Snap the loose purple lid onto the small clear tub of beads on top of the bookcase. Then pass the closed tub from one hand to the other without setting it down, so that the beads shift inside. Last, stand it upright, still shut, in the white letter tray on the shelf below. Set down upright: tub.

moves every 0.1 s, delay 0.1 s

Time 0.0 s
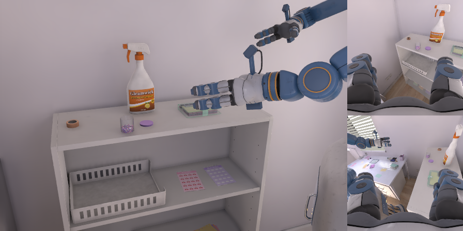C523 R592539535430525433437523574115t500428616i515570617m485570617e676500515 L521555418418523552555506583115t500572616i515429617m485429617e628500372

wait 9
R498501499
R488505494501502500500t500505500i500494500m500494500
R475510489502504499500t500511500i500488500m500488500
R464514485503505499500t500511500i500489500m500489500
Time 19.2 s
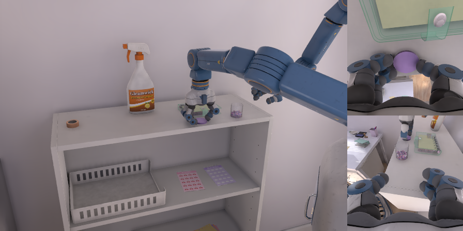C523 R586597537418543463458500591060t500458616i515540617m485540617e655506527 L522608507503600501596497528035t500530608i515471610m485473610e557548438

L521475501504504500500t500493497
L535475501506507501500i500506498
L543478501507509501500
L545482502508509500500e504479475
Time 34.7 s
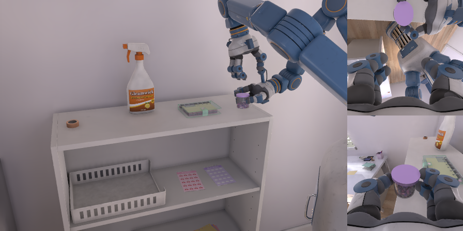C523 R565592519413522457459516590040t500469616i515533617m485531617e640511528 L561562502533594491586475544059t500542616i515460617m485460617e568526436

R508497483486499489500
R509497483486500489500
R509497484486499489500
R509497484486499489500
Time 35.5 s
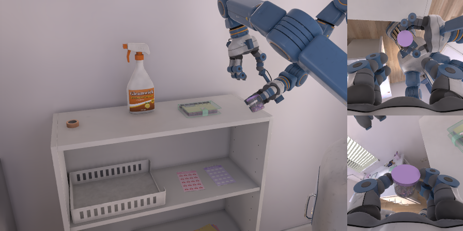C523 R571590504422528444472564571040t500469616i515533617m485531617e647506524 L561562502533594490586475544059t500542616i515460617m485460617e568526436

R507498487489500491500
R505499491492500494500
R503499495496499497500
hold
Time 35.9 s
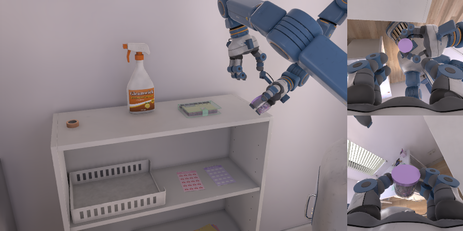C523 R574590499426528439480577560040t500469616i515533617m485531617e648505523 L561562502533594491586475544059t500542616i515460617m485460617e568526436

R500499500500500500500
hold
hold
hold
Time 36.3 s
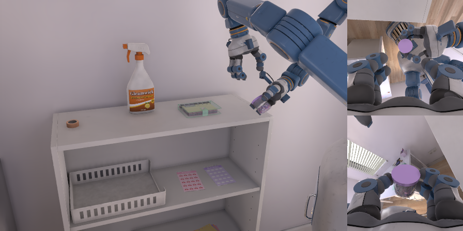C523 R574589499426528439480578560040t500469616i515533617m485531617e648505523 L561562502533594491586475544059t500542616i515460617m485460617e568526436

hold
hold
hold
hold
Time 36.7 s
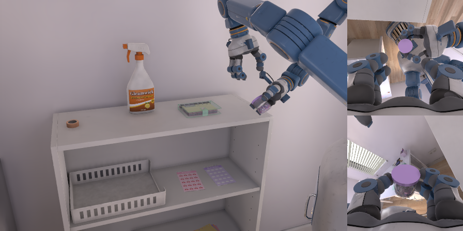C523 R574589499426528439480578560040t500469616i515533617m485531617e648505523 L561562502533594491586475544059t500542616i515460617m485460617e568526436

hold
hold
L505512499501500500500
L511525497502500501500m500501500e492501484
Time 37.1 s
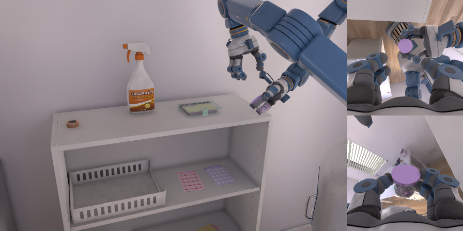C523 R574589499426528439480578560040t500469616i515533617m485531617e648505523 L562564502533594491586474543059t500542616i515460617m485460617e568526434

L514533496
L514535496502500501500
L512532497
L510527498
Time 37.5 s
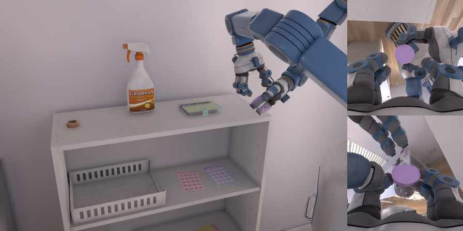C523 R574589499426528439480578560040t500469616i515533617m485531617e648505523 L568579501531595493587475543059t500542616i515460617m485460617e565527428

L507521498
L505514499
L503507499
hold
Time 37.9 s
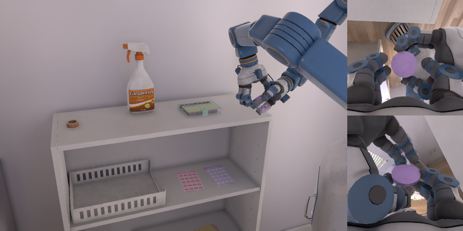C523 R574589499426528439480577560040t500469616i515533617m485531617e648505523 L570586500531595493587474543059t500542616i515460617m485460617e564528427

Lt500499500
hold
Lt500497500i500502500m500503500
L500500500t500495500i500505500m500505500
hold
L501501500t500495500i500505500m500505500
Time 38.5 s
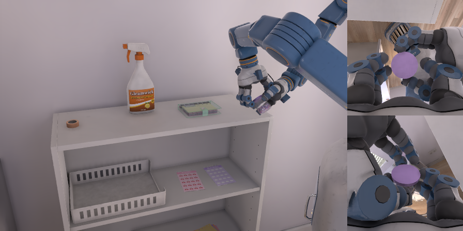C523 R574589499426528439480577560040t500469616i515533617m485531617e648505523 L570586500531595493587474543052t500538616i515463617m485464617e564528427

Lt500495500i500504500m500505500
Lt500495500i500504500m500505500
Lt500495500i500504500m500505500
Lt500495500i500504500m500505500
